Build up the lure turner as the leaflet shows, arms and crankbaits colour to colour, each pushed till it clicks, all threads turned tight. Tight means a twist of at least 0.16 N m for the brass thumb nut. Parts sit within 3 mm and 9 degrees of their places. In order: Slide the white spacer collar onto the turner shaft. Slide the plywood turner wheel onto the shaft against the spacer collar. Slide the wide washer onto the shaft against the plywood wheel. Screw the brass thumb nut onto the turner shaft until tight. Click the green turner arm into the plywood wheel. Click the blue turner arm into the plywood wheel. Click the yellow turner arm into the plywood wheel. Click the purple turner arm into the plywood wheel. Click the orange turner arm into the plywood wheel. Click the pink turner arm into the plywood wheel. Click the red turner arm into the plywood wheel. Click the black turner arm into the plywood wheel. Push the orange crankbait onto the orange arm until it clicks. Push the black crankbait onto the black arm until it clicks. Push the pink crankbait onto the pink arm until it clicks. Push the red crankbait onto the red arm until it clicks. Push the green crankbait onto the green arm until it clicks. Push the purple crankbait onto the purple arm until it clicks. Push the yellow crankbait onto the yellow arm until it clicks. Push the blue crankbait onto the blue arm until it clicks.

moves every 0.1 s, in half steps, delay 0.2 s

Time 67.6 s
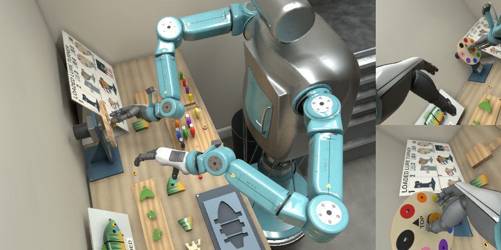C551 R419744464406502466474562574056t514506625i524577625m507578625e471700523 L463727398450586510583551480096t515512623i521394624m504394625e567707345

R498526504t500509499
R502530496t498509499
R506532485t495507499
R508532475t492505500
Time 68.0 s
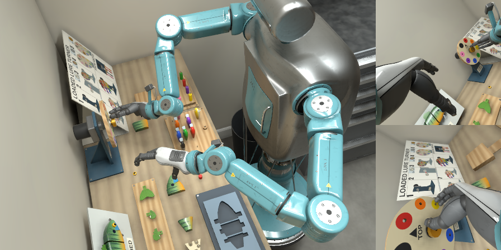C551 R418746467406501467474562574048t522514624i524577625m507578625e471702524 L463727398450586510583551480096t515512623i521394624m504394625e567707346

R509522467t489499500
R509508464t489494501
R506492469t491489501
R506480479t495487501
